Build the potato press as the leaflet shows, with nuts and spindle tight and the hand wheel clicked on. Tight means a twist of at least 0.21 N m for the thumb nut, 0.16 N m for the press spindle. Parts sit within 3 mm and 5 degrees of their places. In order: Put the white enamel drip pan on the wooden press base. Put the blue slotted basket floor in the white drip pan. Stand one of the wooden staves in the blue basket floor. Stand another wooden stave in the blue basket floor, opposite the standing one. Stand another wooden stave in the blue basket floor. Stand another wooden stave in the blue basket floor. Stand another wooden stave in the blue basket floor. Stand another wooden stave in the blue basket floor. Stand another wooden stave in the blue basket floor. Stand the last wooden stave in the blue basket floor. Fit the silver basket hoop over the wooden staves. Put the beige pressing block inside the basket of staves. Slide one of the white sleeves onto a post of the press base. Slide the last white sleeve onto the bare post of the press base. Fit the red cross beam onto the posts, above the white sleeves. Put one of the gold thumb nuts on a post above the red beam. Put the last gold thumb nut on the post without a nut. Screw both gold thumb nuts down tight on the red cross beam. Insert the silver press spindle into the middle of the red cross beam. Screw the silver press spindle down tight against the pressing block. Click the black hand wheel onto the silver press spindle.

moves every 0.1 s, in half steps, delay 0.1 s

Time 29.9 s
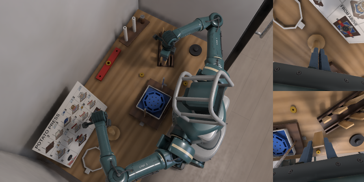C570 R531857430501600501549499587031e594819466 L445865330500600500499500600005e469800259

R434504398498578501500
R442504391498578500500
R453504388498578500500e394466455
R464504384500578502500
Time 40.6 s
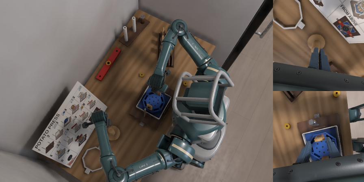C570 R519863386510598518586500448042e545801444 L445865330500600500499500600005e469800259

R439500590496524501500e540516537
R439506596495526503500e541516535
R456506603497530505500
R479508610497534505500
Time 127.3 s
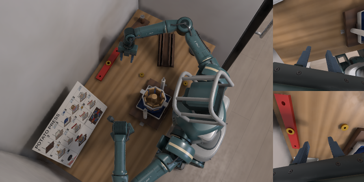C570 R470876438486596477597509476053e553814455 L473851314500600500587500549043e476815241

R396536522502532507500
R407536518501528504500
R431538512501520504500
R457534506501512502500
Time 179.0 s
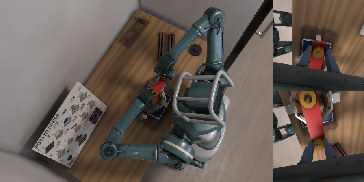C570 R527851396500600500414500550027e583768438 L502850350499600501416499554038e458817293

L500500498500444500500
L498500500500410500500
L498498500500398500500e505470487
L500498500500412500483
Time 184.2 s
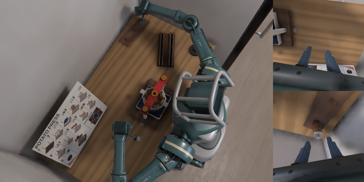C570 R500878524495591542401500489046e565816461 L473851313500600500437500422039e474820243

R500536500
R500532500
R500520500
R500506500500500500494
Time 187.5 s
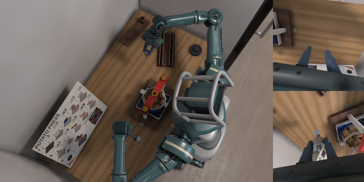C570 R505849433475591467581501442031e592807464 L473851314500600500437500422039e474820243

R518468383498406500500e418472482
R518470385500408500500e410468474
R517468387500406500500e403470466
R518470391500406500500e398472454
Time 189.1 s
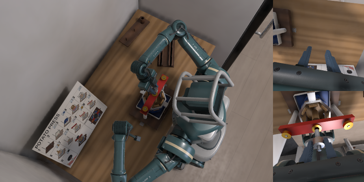C570 R514837373538591483544499590031e542795439 L473851314500600500437500422039e474820243

R500506502
hold
hold
hold
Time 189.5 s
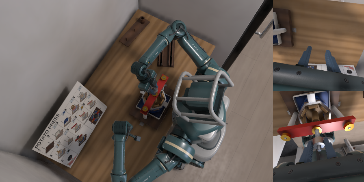C570 R513839373537591483544498590031e542796439 L473851313500600500437500422039e474820243

R500514500
R500530500
R500532500
R500522500
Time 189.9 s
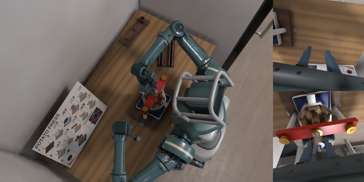C570 R514843373537591483544498590031e541798440 L473851313500600500437500422039e474820243

R500512498
R498502500500502500500
R498502500500516500500
R498502500500530500500e521492515
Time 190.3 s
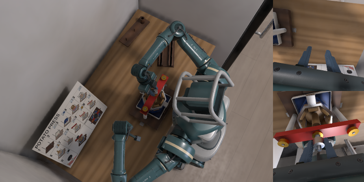C570 R514845373537591483546498589031e541799440 L473851313500600500437500422039e474820243

R498502500500536500500
R499502498500538500500
R499502498500540500500
R499502498500540500500
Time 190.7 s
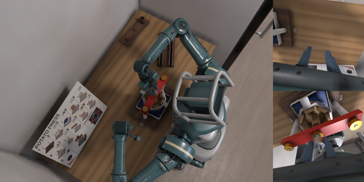C570 R514845373531591473568498573031e546798444 L473851314500600500437500422039e474820243

R499502498500538500500
R499502498500538500500e529488515
R499500498500538502500
R499500498500538500500
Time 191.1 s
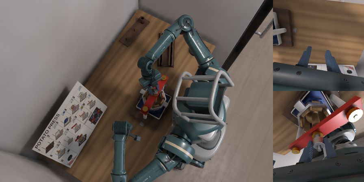C570 R513845373522591466586499551031e552796447 L473851314500600500437500422039e474820243

R499500498500538500500
R499500498500536500500
R499500498500522500500
hold
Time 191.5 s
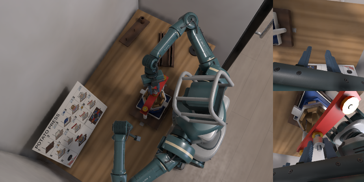C570 R513845373512591461596499526031e557794450 L473851314500600499437500422039e474820243

hold
R499502498500500502510
hold
R499502498500500500500
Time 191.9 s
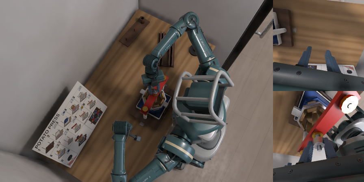C570 R513845373511591461597499525036e558794450 L473851313500600500437500422039e474820243

hold
R500496500
R502480500
R502460500e510480494
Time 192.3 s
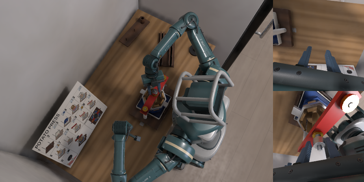C570 R513845373511591461597499525041e558794450 L473851313500600500437500422039e474820243

R500448500e511474490
R500446500502494500506
R504460501505464503500
R505480503511430505500
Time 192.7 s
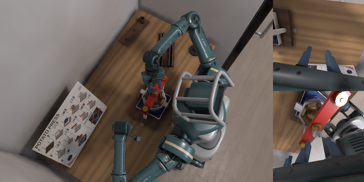C570 R513834373512592463595500530047e559790448 L473851313500600500437500422039e474820243

R505494503513410507500e447500464
R503498505512404511500
R503498505511404515500
R501500504508404516500e467504475
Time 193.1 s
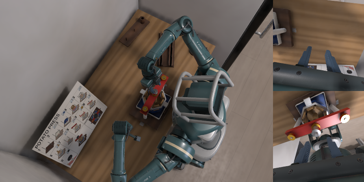C570 R514832374524596485555500583047e549790441 L473851313500600500437500422039e474820243

R499500504504404517500
R498500501502404517500e492490484
R496500501498404516500e500488490
R496498499496404517500
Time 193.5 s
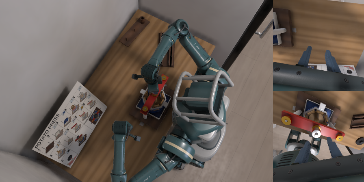C570 R514832374516599503485499599047e544790437 L473851313500600499437500422039e474820243

R497498497492402517500e491522510
R497500497491406512500
R499510496492424508500
R499520496492448506500
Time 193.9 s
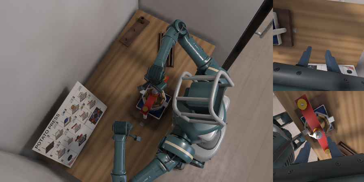C570 R514832374502600503424500565047e542794438 L473851313500600500437500422039e474820243

R499516498495474503500e500514508
hold
R500500500500500500500
hold
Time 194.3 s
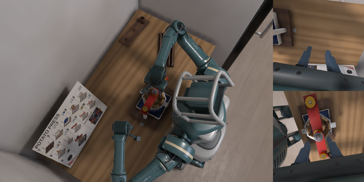C570 R513834373500600501414500551047e542798440 L473851313500600500437500422039e474820243

R500502500
R500514500
R499528498
R498534500
R500534500
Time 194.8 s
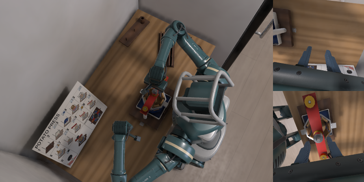C570 R513837373500600501414500551047e541799440 L473851313500600500437500422039e474820242

R500534500498500501500
R500532500
R500520500500500500500
R500506500500500500477
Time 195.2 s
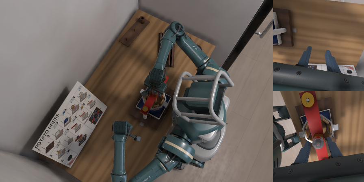C570 R513845373500600500414500551047e540804442 L473851313500600500437500422039e474820242

hold
hold
R500500500
hold
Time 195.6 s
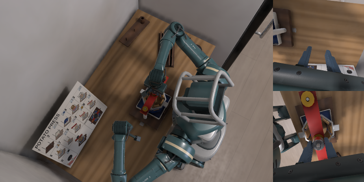C570 R514846373500600500414500551031e540804442 L473851313500600500437500422039e474820242

hold
R500500502502508500500
R500500500500548500490
R500500500500590500500e515468497
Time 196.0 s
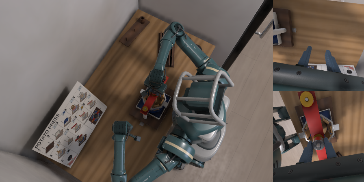C570 R513846373500600500418500557031e540804442 L473851313500600500437500422039e474820242

R500500500500608500500
R500500500500612500500
R500502500500612500500e516464494
R500502500500612498500
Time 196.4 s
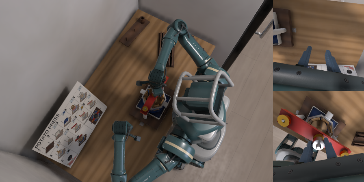C570 R513846373499600500485500599031e544798442 L473851313500600500437500422039e474820243

R500502498500612498500
R500502498500614500500e519464490
R500502498500612500500
R500502498498612500500e520464486
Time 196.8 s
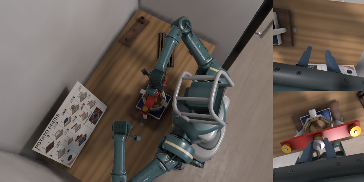C570 R513846373500600501565500576031e547790440 L473851314500600499437500422039e474820243

R500502498498612500500
R500502498500612500500
R501502496498612500500e521462480
R501502496498612500500
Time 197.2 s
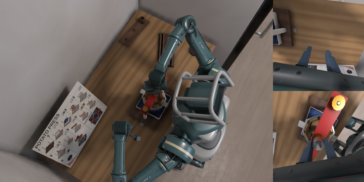C570 R513846373500600501600500502031e552782437 L473851314500600500437500422039e474820243

R501502496500612500500
R501504496500612500500e524462471
R501504496498612500500
R501504494498612500500
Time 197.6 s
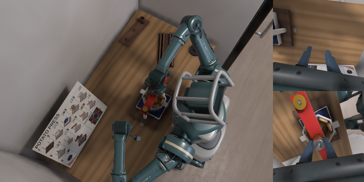C570 R513846373500600501567501426031e557773432 L473851314500600499437500422039e474820243

R501504494500612500500e524460461
R499504494498612500500
R499504494498612500500e524462452
R499504494498612500500e518470459
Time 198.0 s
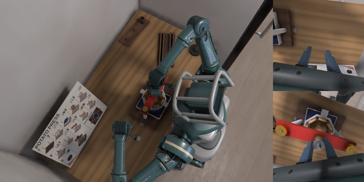C570 R513846374500600501488500401031e563765424 L473851314500600499437500422039e474820243

R499504494498612500500e508486477
R499504494500612500500e499500496
R499504494500612500500e496502499
R499504494498612500500e496502501
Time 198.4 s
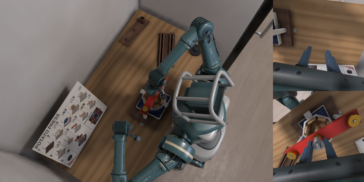C570 R513846374499600501417500444031e566761419 L473851314500600499437500422039e474820243

R501506494498612500500e503494488
R501506494498610500500
R501506494499612498500
R499506494499604498500
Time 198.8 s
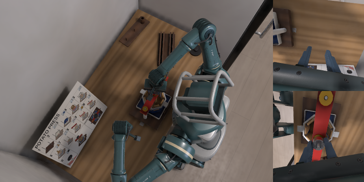C570 R513846374499600501403499526031e567759415 L473851314500600499437500422039e474820243

R499506494498564500500
R499506494498522500500
hold
hold
